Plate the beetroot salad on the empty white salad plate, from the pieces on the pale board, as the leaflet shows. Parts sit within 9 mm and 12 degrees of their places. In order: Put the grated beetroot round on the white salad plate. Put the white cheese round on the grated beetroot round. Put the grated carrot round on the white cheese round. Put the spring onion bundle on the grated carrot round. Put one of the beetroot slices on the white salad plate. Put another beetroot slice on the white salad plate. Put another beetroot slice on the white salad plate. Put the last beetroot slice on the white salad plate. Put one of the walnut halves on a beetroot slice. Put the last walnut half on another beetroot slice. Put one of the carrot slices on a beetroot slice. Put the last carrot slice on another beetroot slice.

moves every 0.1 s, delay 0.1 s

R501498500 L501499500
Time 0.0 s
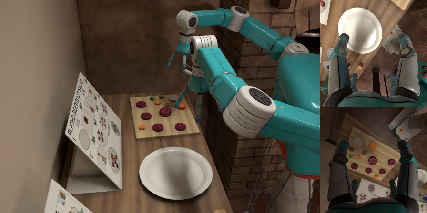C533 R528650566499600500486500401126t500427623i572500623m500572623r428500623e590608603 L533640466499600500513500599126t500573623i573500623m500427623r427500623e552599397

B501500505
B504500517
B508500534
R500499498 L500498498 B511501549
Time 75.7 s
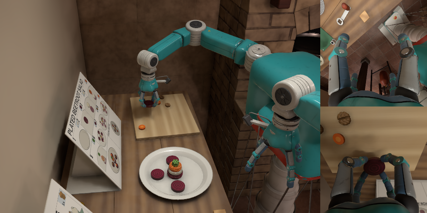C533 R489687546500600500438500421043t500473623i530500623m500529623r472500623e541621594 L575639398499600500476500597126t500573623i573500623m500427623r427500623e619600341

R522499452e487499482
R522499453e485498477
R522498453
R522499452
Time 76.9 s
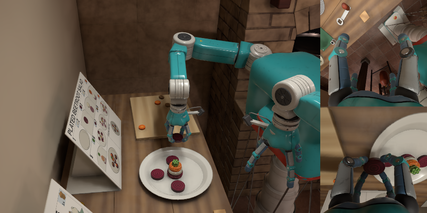C533 R518687483500600500438500421042t500474623i529500623m500529623r472500623e525623554 L575640397499600500476500597126t500573623i573500623m500427623r427500623e619600341

R522502453
R521507456e503503454
R516515467e503508465 Le500500500
R510521479
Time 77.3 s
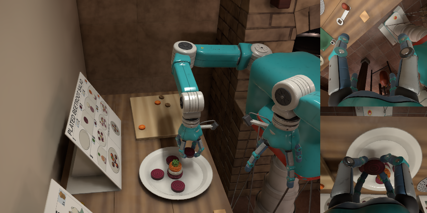C533 R528689463500600501438501421042t500474623i529500623m500529623r472500623e525625534 L575639397499600500476500597126t500573623i573500623m500427623r427500623e619599341

R505521491
R501511497
R501506500
R501501501
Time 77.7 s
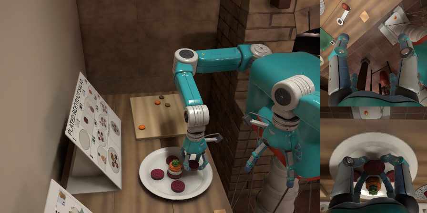C533 R531697457500600500438500421042t500474623i529500623m500529623r472500623e526630528 L575639397499600500477500597126t500573623i573500623m500427623r427500623e619600341

hold
hold
hold
R501505501
R502512501
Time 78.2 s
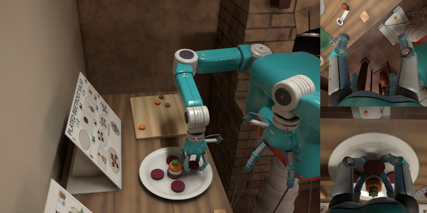C533 R531697457500600500438500421041t500474623i529500623m500529623r472500623e526630528 L575640397499600500476500597126t500573623i573500623m500427623r427500623e619600341

R502513501
R501511500
R501508500
R501505500
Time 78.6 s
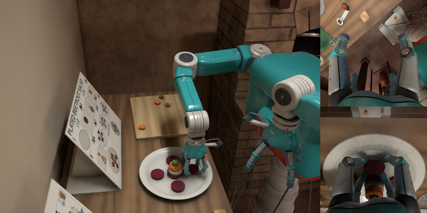C533 R531703458500600500438500421041t500474623i529500623m500529623r472500623e526633528 L575640397499600500476500597126t500573623i573500623m500427623r427500623e619600341

hold
hold
hold
Rt500501499i498500499m500498499r502500499
R501498500t500499500i499500500m500499500r501500500
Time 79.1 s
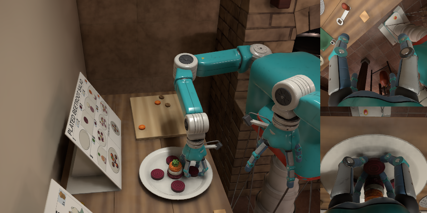C533 R531705458500600500438500421041t500474623i529500623m500529623r472500623e526634528 L575640397499600500476500597126t500573623i573500623m500427623r427500623e619600341

Rt500498500i502500500m500502500r498500500
Rt500497500i503500500m500503500r497500500
R501496500t500496500i504500500m500504500r496500500
R500493500t500493500i506500500m500506500r494500500
R500488501i504500500m500504500r496500500
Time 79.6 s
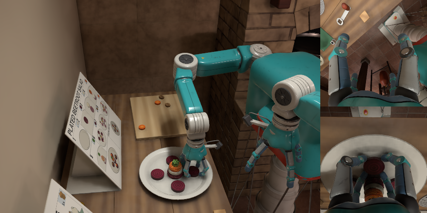C533 R531704457500600500438500421049t500469623i532500623m500532623r469500623e526634528 L575640397499600500476500597126t500573623i573500623m500427623r427500623e619600341

R500482503m500502500
R499476510
R497472520500498500500e497480521
R495475532500497500500
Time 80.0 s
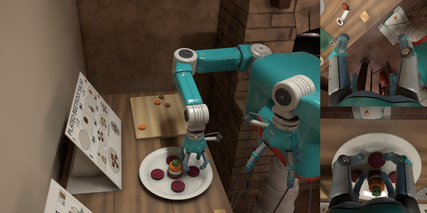C533 R530696461500600500439500421057t500465623i535500623m500535623r465500623e526630530 L575640397499600500476500597126t500573623i573500623m500427623r427500623e619600341

R494481542500496500500
R493488548500496500500
R493493549500496500500
R493497549501496500500
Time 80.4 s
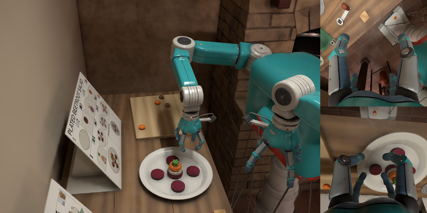C533 R527689479499600500443499418057t500465623i535500623m500535623r465500623e525624548 L575640398499600500477500597126t500573623i573500623m500427623r427500623e619600341

R492498549501496500500
R492499549500496500500e513495545
R493499549500496500500e517492546
R493499549500496500500
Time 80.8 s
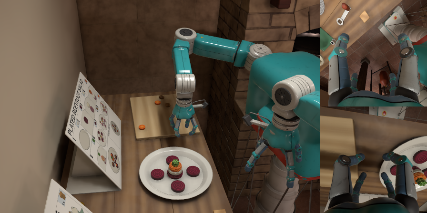C533 R523688501499600500449499414057t500465623i535500623m500535623r465500623e528622569 L575639398499600500476500597126t500573623i573500623m500427623r427500623e619600341

R493498549501496499500
R492497549500496500500
R492499549500496500500
R492499549500496500500
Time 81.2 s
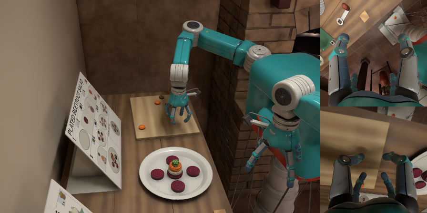C533 R519688522500600499454499411057t500465623i535500623m500535623r465500623e538620588 L575639398499600500476500597126t500573623i573500623m500427623r427500623e619601342

R492499549501496500500e528492530
R493499549501496500500
R492499549500496500500
R493499549500496500500
